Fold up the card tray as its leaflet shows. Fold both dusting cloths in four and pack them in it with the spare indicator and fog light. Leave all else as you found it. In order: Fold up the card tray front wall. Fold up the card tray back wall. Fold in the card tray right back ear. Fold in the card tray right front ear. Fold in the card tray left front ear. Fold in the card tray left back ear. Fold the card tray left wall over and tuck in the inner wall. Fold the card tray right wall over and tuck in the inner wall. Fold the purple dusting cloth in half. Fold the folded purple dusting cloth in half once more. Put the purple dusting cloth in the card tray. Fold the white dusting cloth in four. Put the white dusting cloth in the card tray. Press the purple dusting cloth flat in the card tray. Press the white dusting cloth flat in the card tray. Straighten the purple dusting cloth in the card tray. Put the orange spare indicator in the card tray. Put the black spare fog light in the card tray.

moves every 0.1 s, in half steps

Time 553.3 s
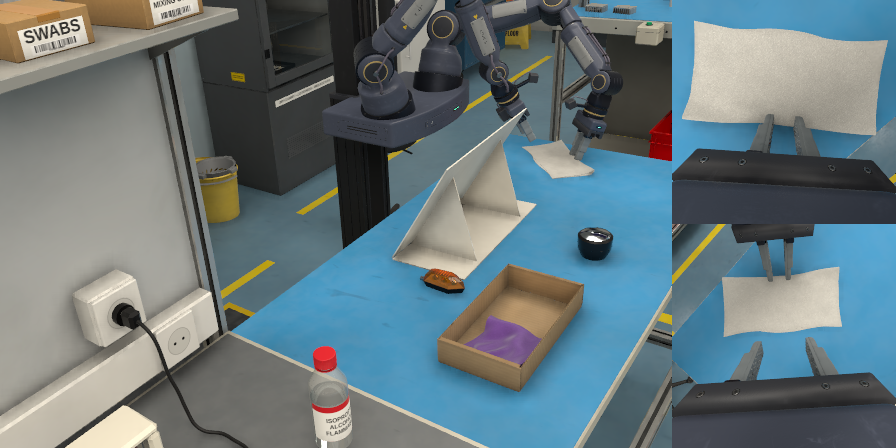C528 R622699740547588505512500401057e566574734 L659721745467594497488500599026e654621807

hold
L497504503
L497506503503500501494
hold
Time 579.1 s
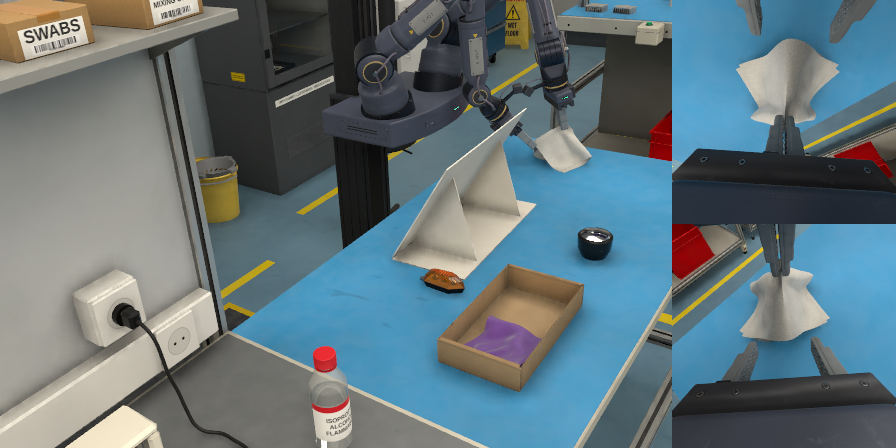C528 R624704742569572508512500401071e576584736 L649697744524597504488499599002e629583796

R498500501
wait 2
R498500501
R494502500502500499495
R491504499501500497500
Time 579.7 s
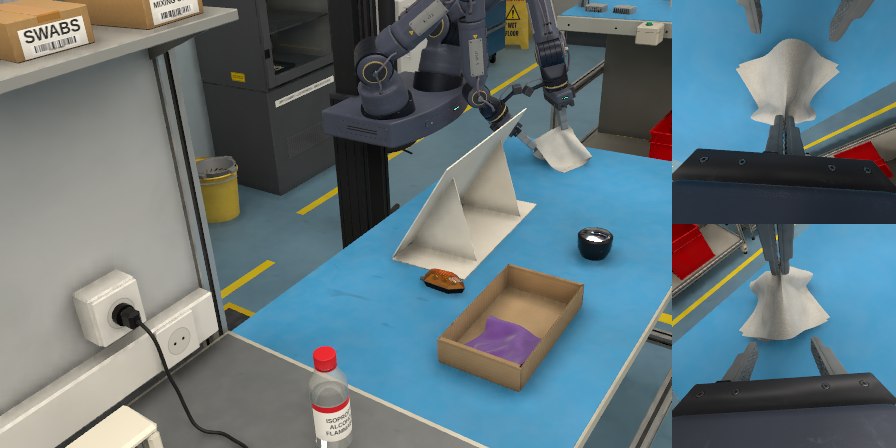C528 R623705742569572508512500401071e576585735 L649697744524597504488499599002e629583797

R487508498499500498489
R486514496499500498500
R486516496501500497489
R488518496 L498498501
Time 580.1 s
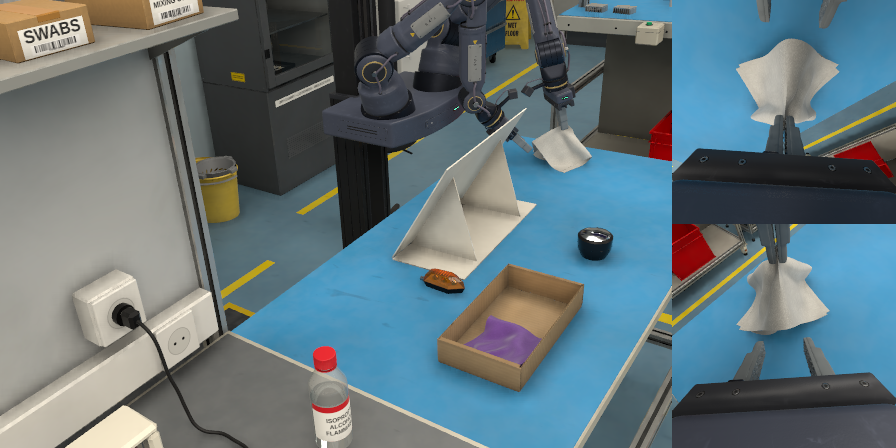C528 R621708741570571509512500401052e578588734 L649697744524597504488499599002e629583797

R490518497499500498495
R493518498499500496500
R494516500
R496510499
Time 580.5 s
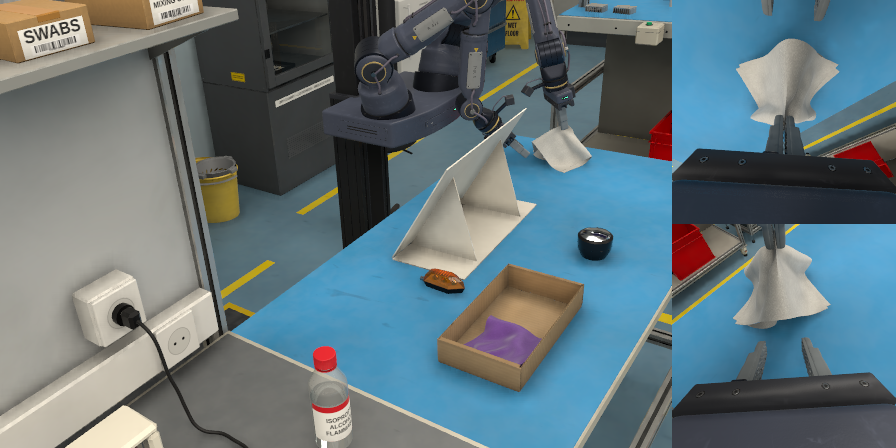C528 R620712741571570508512500401047e581593733 L649697744524597504488499599002e629583797

R497506499
hold
R498500501500500500497
hold
hold
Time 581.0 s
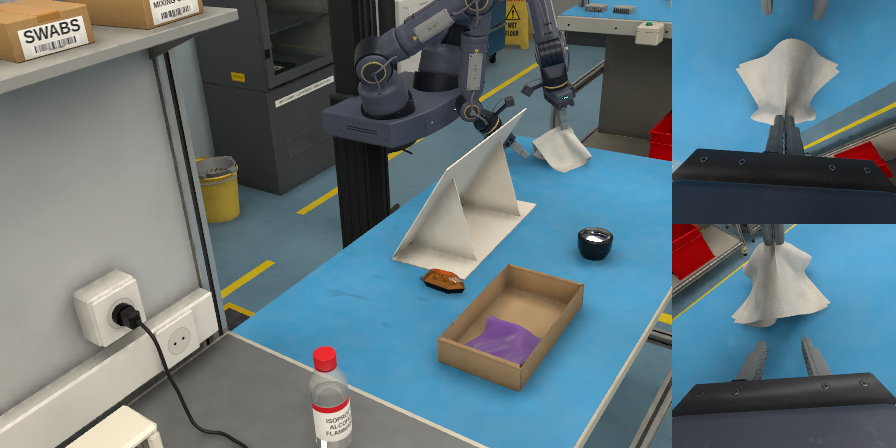C528 R619713741571570508512500401047e582594733 L649697744524597504488499599002e629583797

hold
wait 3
L500500500
L503500501499500503500
L505502502498500507500
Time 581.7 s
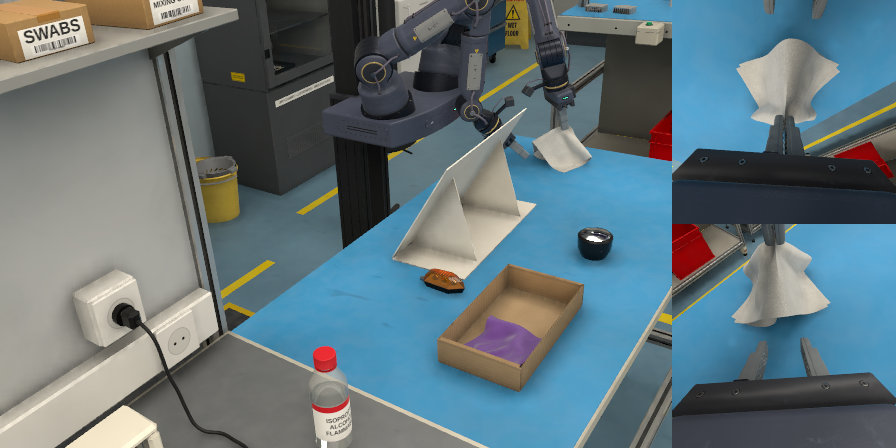C528 R619712741571570508512500401044e582594733 L649697744523597503488499599002e630583797

L507504502499500509500
L510508503498500513500
L511508502497500516500
L514510504497500516500
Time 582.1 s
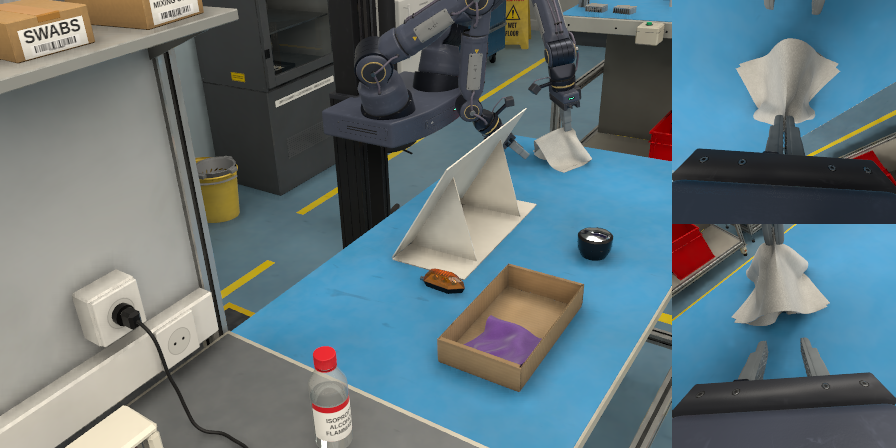C528 R619712741571570508512500401044e582594733 L652698745514599502488500599002e635587800

L511510501498500513500
L511510502498500513500
L510510503499500515500
L511510502499500515500
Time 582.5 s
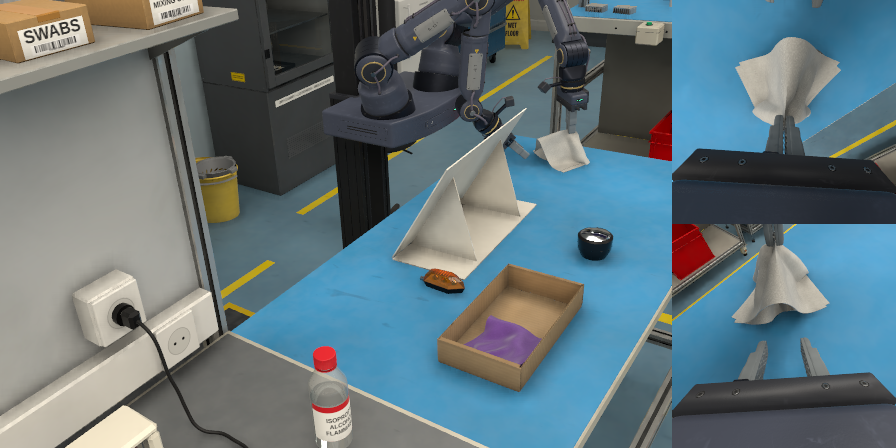C528 R619712741571570508512500401044e582594733 L654701745503600501488499599002e640592804

L511510501498500513500
L509512501496500514500
L510512503496500514500
L511512502498500513500
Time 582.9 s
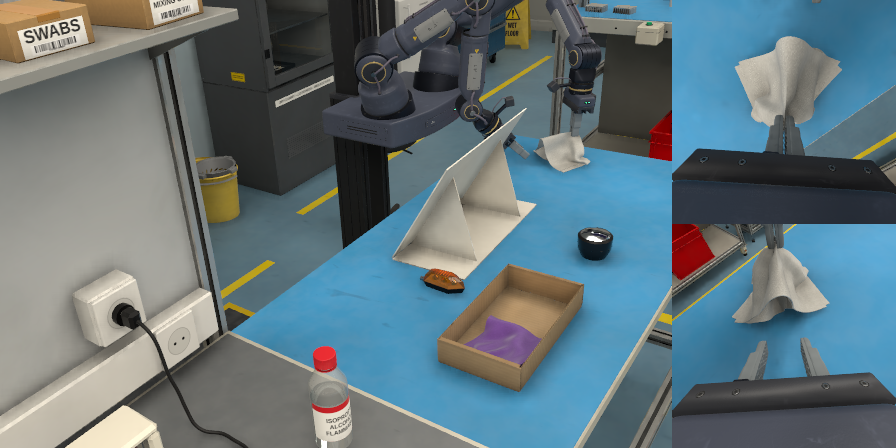C528 R619712741571570508512500401044e582594733 L657703745493600499488500599002e644597806

L509512501499500515500
L509512501498500513500
L507512502498500513500
L507510502498498513500
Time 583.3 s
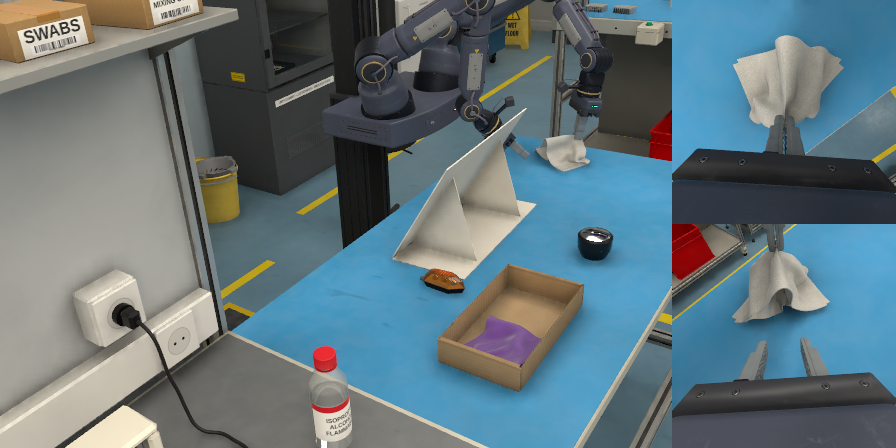C528 R620712741571570508512500401044e582594733 L659706746482598498488500599002e648604808

L505510502499498511500
L503506501500500506500
L500504500
L500500500501500502500
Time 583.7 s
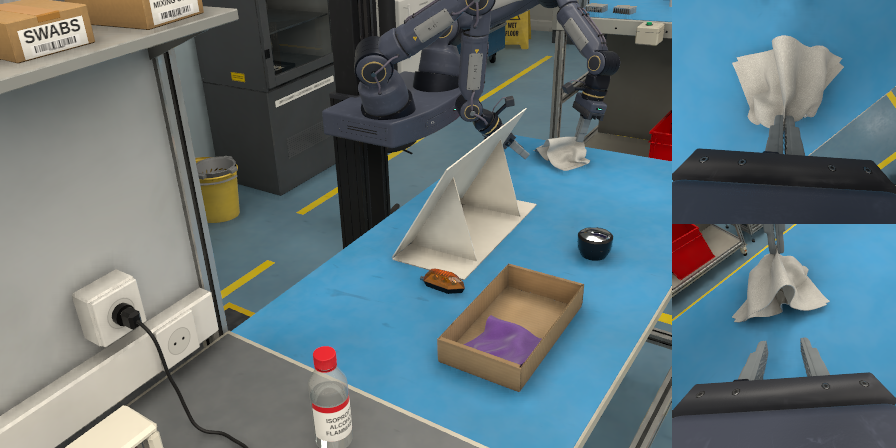C528 R620713741571570508512500401044e582594733 L660708746477597498488499599002e650608808

hold
hold
hold
R499496503
R501494504500500500493
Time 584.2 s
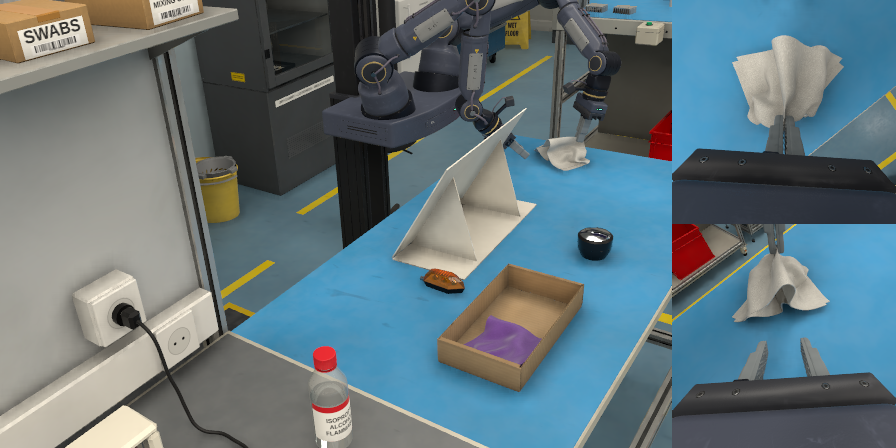C528 R620712741571570508512500401044e582593733 L661708746476597498488499599002e650608808

R504490507
R509488508500500500486
R510486511
R513484513500500500489
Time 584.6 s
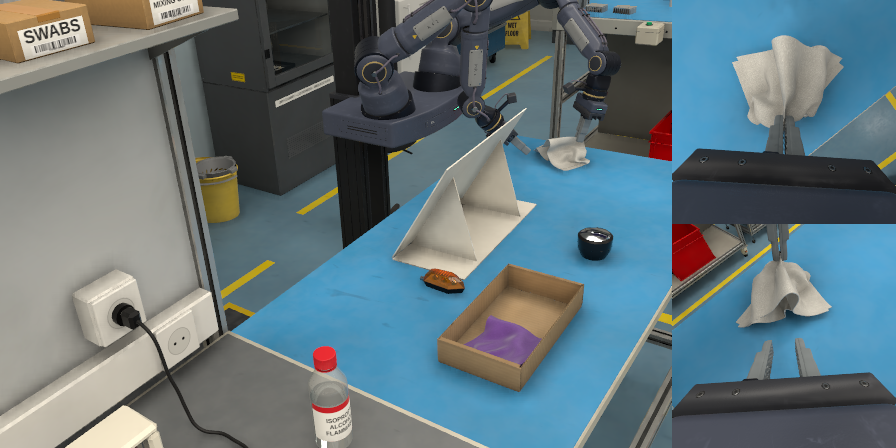C528 R621711742571570508512500401029e581591734 L661708746476597498488499599002e650608808

R513482513
R513482513499500498495e493486515
R510484511e494488515
R510486509e495490510
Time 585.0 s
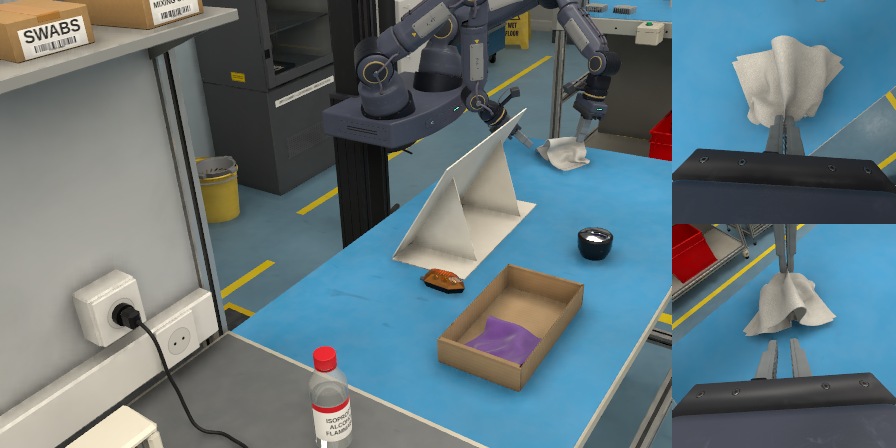C528 R625707745572569508512500401017e579588738 L661708746476597498488499599002e650608808

R506488506e496492506
R504494505e497496503
R501496502e498498501
R498498501500500500497e499500498
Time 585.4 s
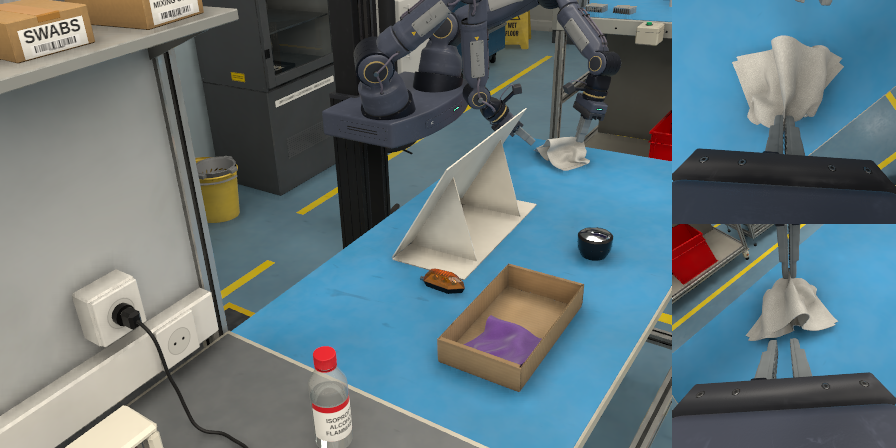C528 R626706746572569508512500401017e578587739 L661708746476597498488499599002e650608808

R497498499e501500497
Re501502497
hold
hold
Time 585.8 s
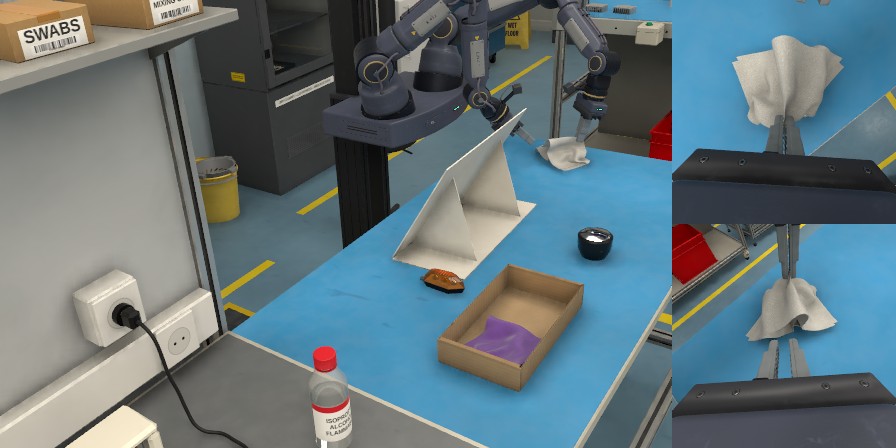C528 R626705746571570508512500401014e578587739 L661708746476597498488499599002e650608808

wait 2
R500500500
R502502499
R504508501502500499503
R509512501502500499496
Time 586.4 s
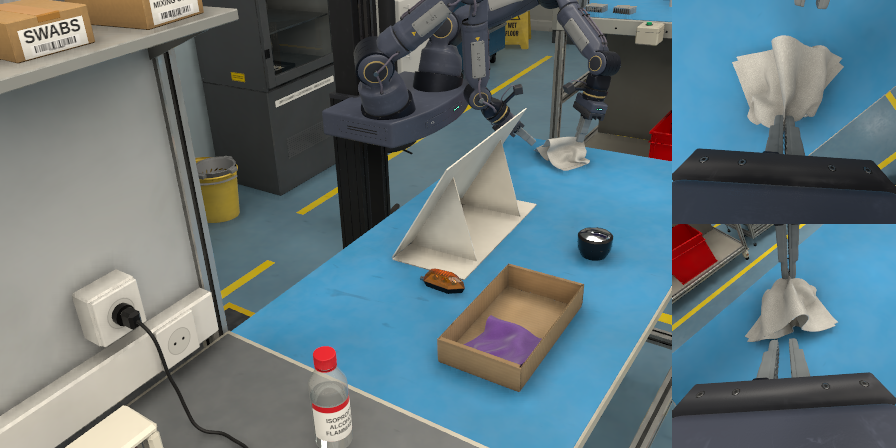C528 R627706746571569508512500401014e579588738 L661708746476597498488499599002e650608808

R513514500
R515514499500500500491
R515516499
R515516499500500500484
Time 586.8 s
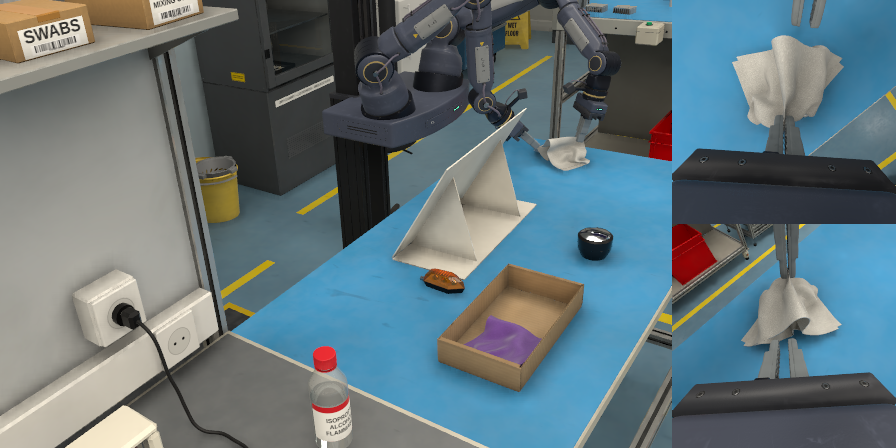C528 R630709746572569509512500401011e581591738 L661708746476597498488499599002e650608808

R515518499
R516516499
R517514501
R517512501
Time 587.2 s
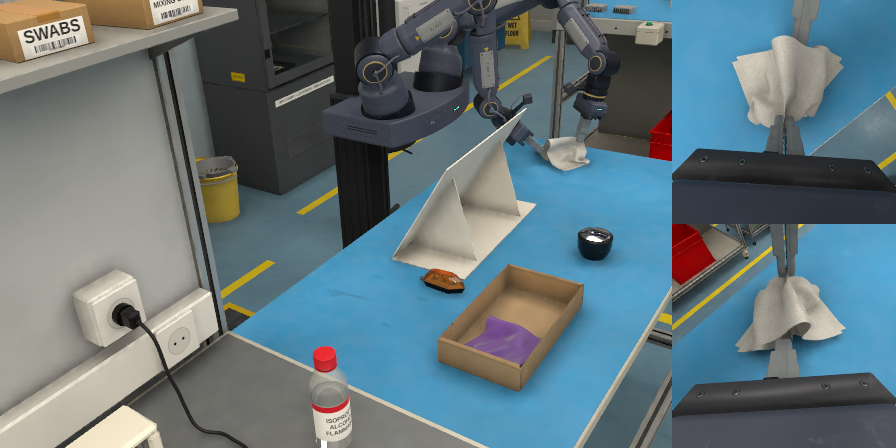C528 R634713746571569509512500401000e584595738 L661708746476597498488499599002e650608808

R518512502
R518510502
R520508504
R520508502
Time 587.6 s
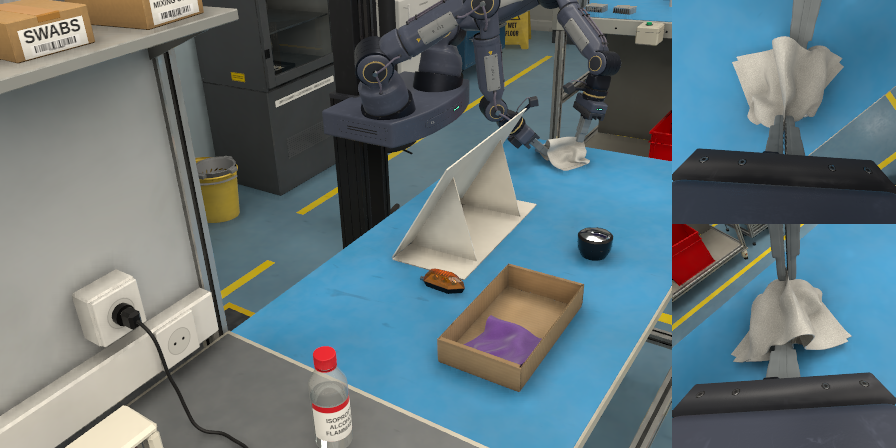C528 R639716746571569509512500401000e586598738 L661708746476597498488499599002e650608808

R518510502
R513508502
R509504501
R504502501
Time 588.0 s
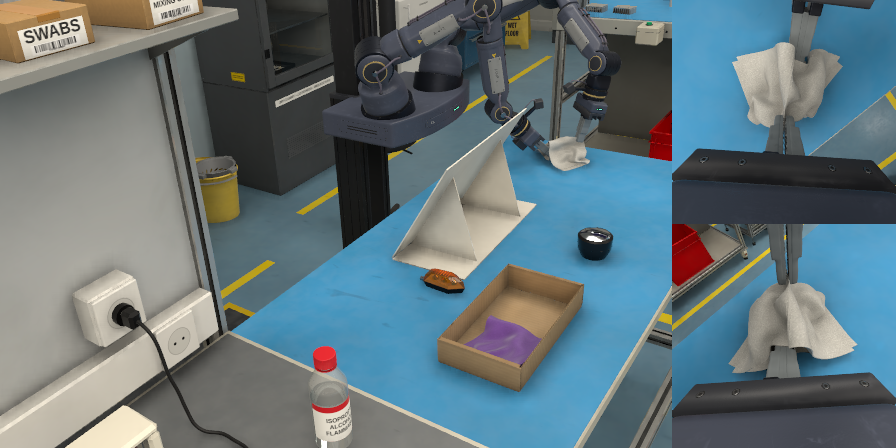C528 R642718747571569509512500401000e587600739 L661708746476597498488499599002e650608808

hold
hold
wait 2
R498500501
hold
